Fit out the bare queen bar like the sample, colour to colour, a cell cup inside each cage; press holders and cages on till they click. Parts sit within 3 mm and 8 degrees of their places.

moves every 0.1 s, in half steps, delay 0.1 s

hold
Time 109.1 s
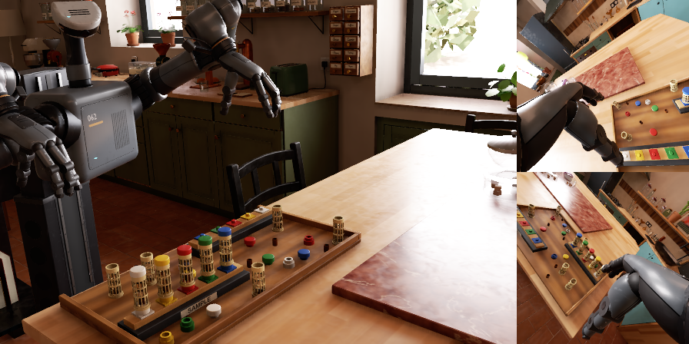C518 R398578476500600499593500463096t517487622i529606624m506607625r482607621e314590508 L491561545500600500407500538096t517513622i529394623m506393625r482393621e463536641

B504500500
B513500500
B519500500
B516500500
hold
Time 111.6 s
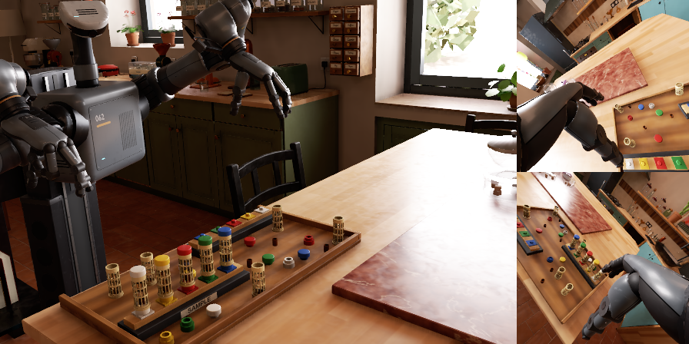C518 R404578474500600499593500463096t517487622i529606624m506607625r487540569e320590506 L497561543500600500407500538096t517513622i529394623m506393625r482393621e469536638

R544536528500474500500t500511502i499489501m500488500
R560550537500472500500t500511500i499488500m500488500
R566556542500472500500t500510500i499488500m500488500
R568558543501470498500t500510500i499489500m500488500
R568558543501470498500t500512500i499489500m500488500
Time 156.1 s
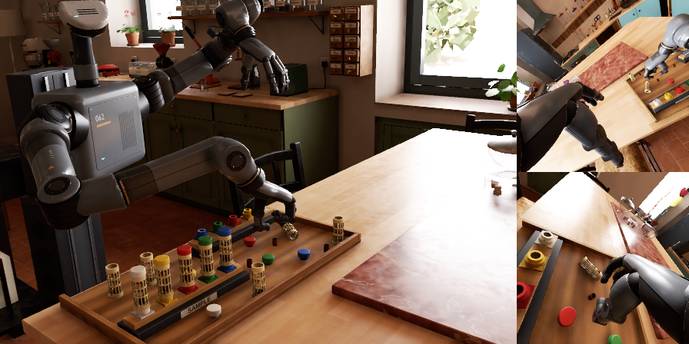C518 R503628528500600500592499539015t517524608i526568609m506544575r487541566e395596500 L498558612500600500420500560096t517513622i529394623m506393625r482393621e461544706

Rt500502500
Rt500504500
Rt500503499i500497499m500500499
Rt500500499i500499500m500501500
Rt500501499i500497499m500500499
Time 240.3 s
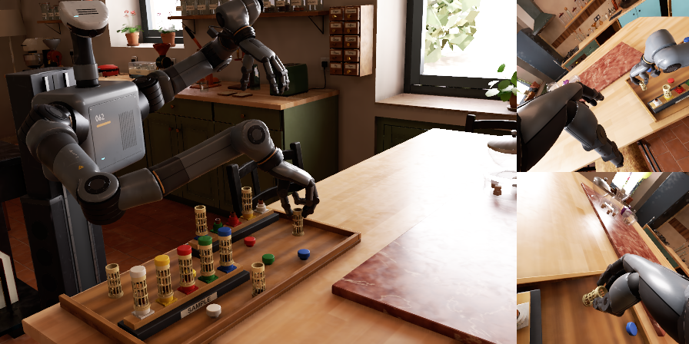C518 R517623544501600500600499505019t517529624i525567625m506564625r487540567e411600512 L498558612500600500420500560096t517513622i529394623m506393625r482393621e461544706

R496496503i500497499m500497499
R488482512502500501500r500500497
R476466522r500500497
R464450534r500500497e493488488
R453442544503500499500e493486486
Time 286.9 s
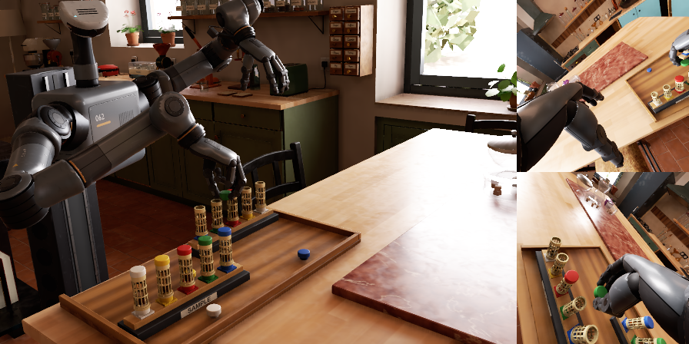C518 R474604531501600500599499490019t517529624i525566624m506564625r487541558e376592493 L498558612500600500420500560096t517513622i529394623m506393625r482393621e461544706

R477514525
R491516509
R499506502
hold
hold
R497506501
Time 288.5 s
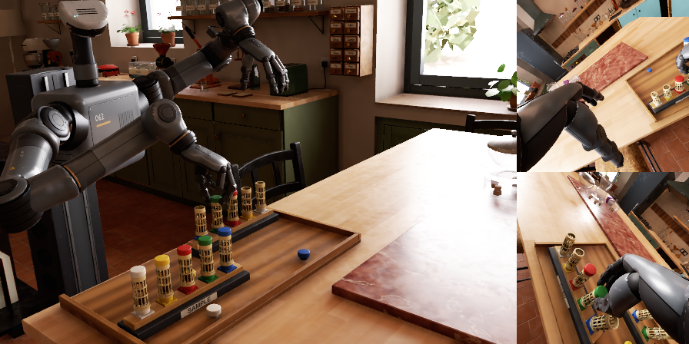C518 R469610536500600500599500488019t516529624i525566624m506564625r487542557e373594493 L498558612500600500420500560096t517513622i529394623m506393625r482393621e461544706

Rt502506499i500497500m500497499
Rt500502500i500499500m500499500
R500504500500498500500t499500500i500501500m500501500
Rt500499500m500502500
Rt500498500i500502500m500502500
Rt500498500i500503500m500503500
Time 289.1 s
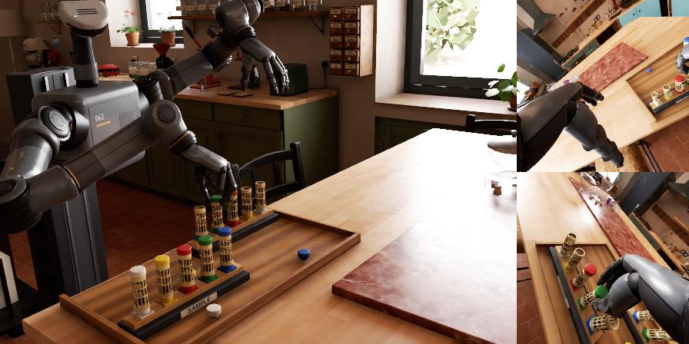C518 R469610536501600500599499489022t516527624i525567624m506565625r487542557e372594493 L498558612500600500420500560096t517513622i529394623m506393625r482393621e461544706

R499496497t500494500i501506500m500507500r500499501
R498476495500496500500m500506500r500499505
R495458487500490500500t501496500i500502500
R488456461500488500500t501499500r500499506
R481466433500488500500r500499505
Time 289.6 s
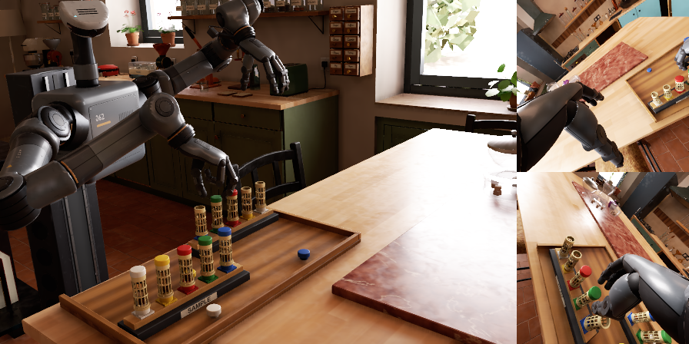C518 R468603532500600500600500495034t516521624i526572624m506572625r487541562e370591492 L499558612500600500420500560096t517513622i529394623m506393625r482393621e461544706

R477492418500488500500r500499504
R476516416500488500500r500500503
R476534416500486500500
R478542421500486500500
R479548424500488500500
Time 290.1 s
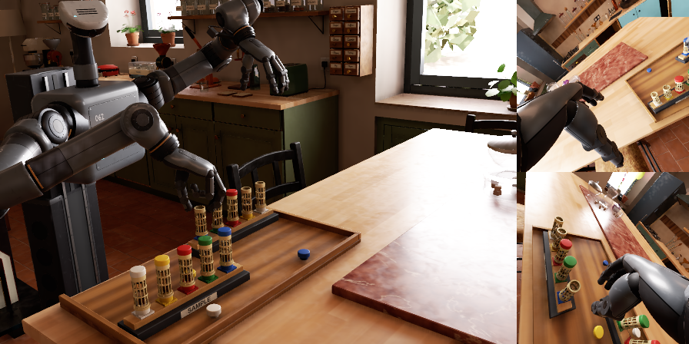C518 R462607512501600500600499506034t517521624i526572624m506572625r487540567e357591492 L498558612500600500420500560096t517513622i529394623m506393625r482393621e461544706

R479554428499488502500
R482556436499488502500
R485554447500488500500
R489546462500488500500
R494534480498488499500
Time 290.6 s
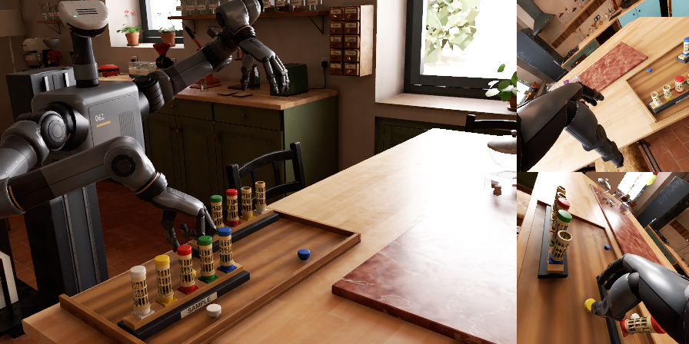C518 R458621494500600501598500518034t517521624i526572624m506572625r487540567e348595495 L498558612500600500420500560096t517513622i529394623m506393625r482393621e461544706

R497520492498492499500
hold
hold
hold
hold
R499518502
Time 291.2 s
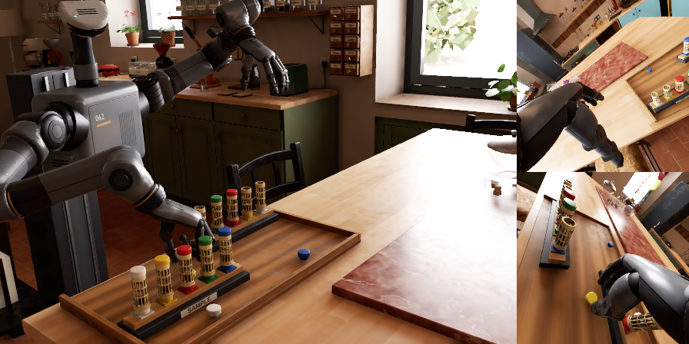C518 R457624493501600500597499522034t517521624i526572624m506572625r487540567e347597495 L498558612500600500420500560096t517513622i529394623m506393625r482393621e461544706

R499538502
R499542502
R500536500t500503500i500498500m500497500
R500524500t500506500i500496500m500495500
R500514500m500495500
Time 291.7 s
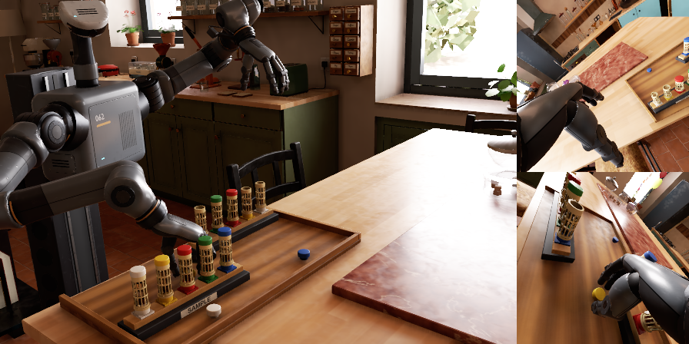C518 R457633493501600500597499522031t517523624i526571624m506571625r487540567e347600497 L498558612500600500420500560096t517513622i529394623m506393625r482393621e461544706

Rt500505500i500496500m500495500
Rt500504500i500496500m500495500
Rt500505500i500496500m500495500
R500500500t500500499i500496500m500499500
Rt500504499i500499500m500498499
Rt501508498i500498499m500496498r500500497
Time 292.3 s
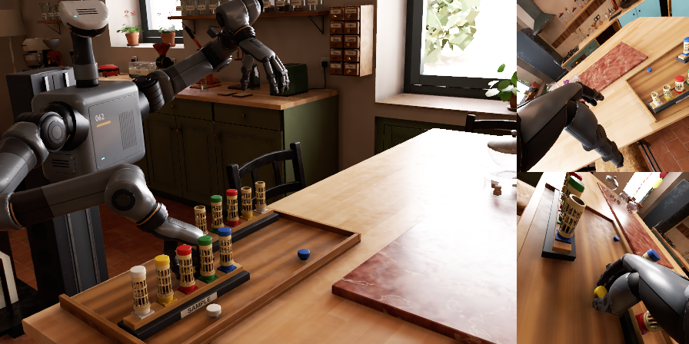C518 R457634493501600500597499522021t517527624i525565625m506565625r487540567e346600497 L498558612500600500420500560096t517513622i529394623m506393625r482393621e461544706

R500496500t501510498
R500474504500502500500i500497499r500500497
R504448511500504500500m500496498r500500497
R512430526499504502500m500495498r500500497
R521422543500504500500r500500497
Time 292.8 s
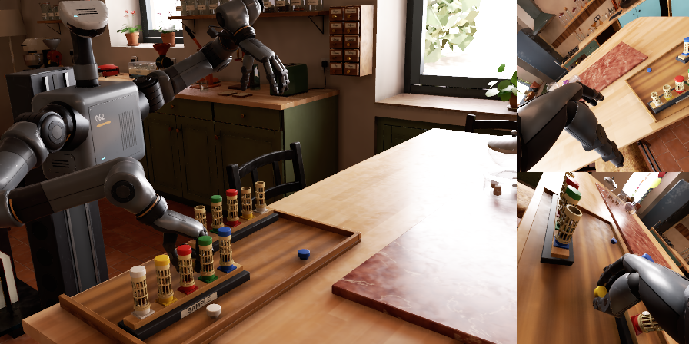C518 R458627494500600500598500520019t517529624i525566624m506564625r487540563e348597495 L498558611500600500420500560096t517513622i529394623m506393625r482393621e461544706

R528424558500506500500
R532434568502506501500r500500497
R535444576502504501500
R537454580500504500500
R540462583500506500500r500501498
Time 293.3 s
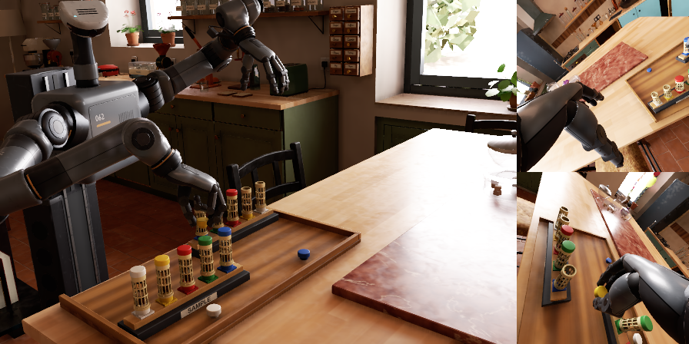C518 R465610510500600500599500516019t517529624i525566624m506564625r487540559e358593492 L498558612500600500420500560096t517513622i529394623m506393625r482393621e461544706

R542468589
R541472590500504500500
R541478590501506498500r500502499
R541486590501506498500
R541492590500504500500
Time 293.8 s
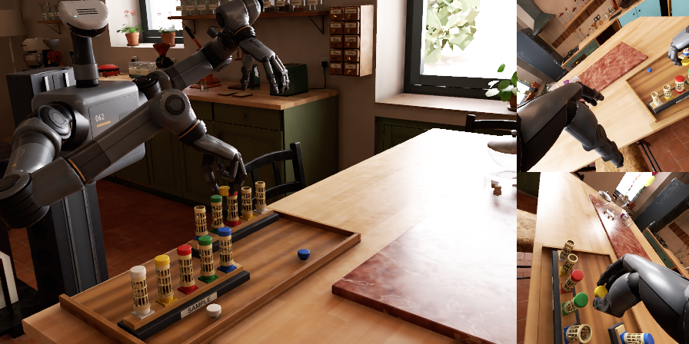C518 R476602533500600500599500511019t517529624i525566624m506564625r487542557e379592493 L498558612500600500420500560096t517513622i529394623m506393625r482393621e461544706

R539500585500504500500
R535510576501504498500
R523520553501504498500
R512524530500504500500
R505518513
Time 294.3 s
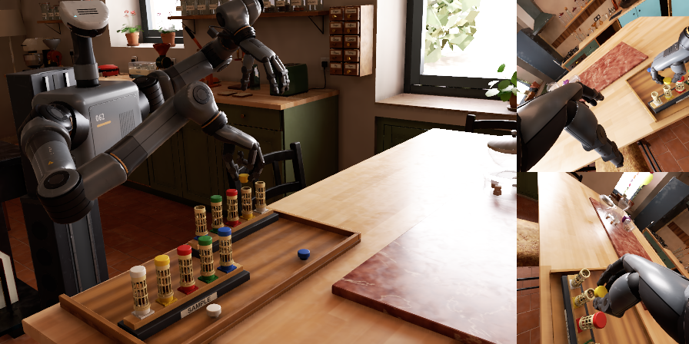C518 R486603554500600500600500507019t517529624i525566624m506564625r486543556e397593500 L499558612500600500420500560096t517513622i529394623m506393625r482393621e461544706

R501506503501502498500
hold
hold
R499506497
R500512496
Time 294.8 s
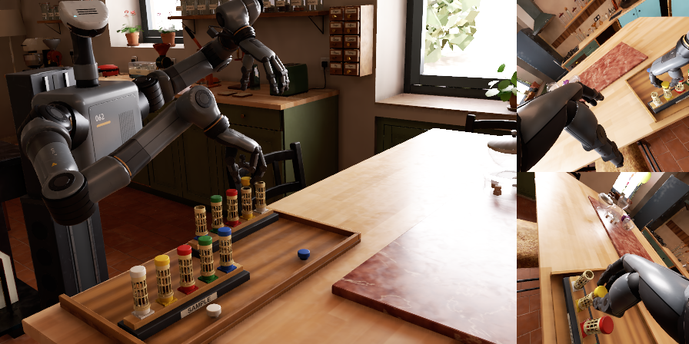C518 R486605556500600500600500505019t517529624i525566624m506564625r486543556e398594501 L498558612500600500420500560096t517513622i529394623m506393625r482393621e461544706

R499514497
R498514499
R500514500
R500514500
R500510500
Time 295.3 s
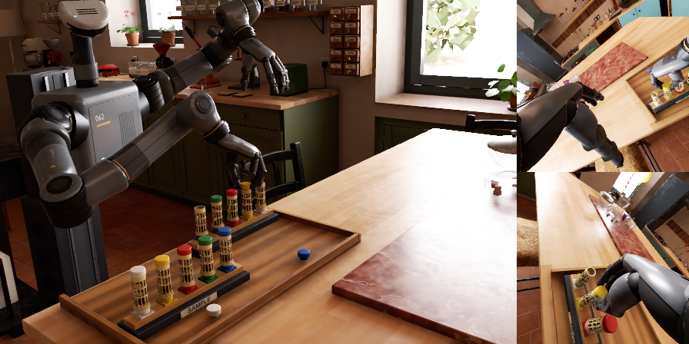C518 R486609555500600500600499505019t517529624i525566624m506564625r486543556e396596500 L498558612500600500420500560096t517513622i529394623m506393625r482393621e461544706

hold
hold
R500504500499498502500t500504499i500498499m500498499
Rt500499500i500499500m500499500
R500504500500498500500i500501500m500501500
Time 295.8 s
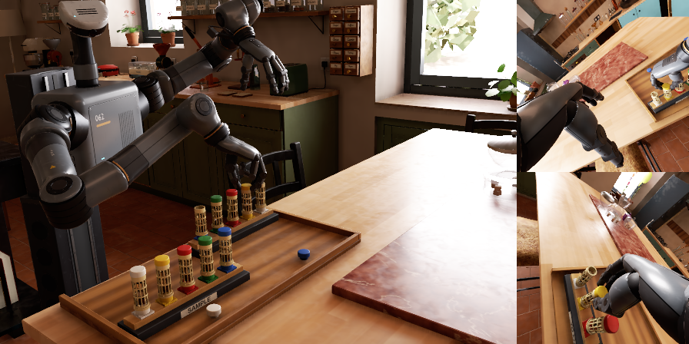C518 R486610555500600500600500506020t517529624i525566624m506565624r486543556e396596500 L498558612500600500420500560096t517513622i529394623m506393625r482393621e461544706

Rt500499500i500502500m500502500
Rt500498500i500503500m500503500
R499498497t500497500i500503500m500503500
R503476493500496500500t500494500i500505500m500506500r500498504
R512454484500492500500i500503500r500497506
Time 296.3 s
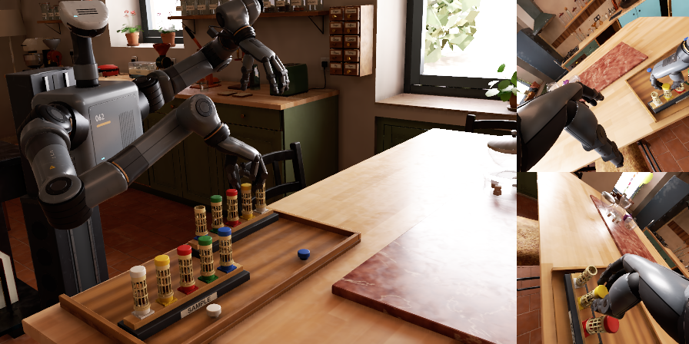C518 R486609555500600500600500507027t517525624i526569624m506568625r486543556e396596500 L498558612500600500420500560096t517513622i529394623m506393625r482393621e461544706

R531456457500488500500t500497500m500503500r500498507
R548472432500486500500r500499506
R556498418500488500500r500500504
R557520417500488500500r500500503
R556536418500486500500
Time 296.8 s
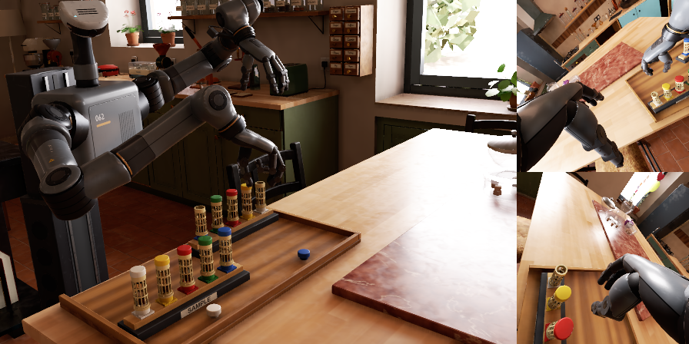C518 R499604537500600500598500519034t517521624i526572624m506572625r487540566e399591500 L498558612500600500420500560096t517513622i529394623m506393625r482393621e461544706

R555542422501486498500
R553548426501488498500
R552552427498488499500
R547554434498488499500
R543552443499488497500
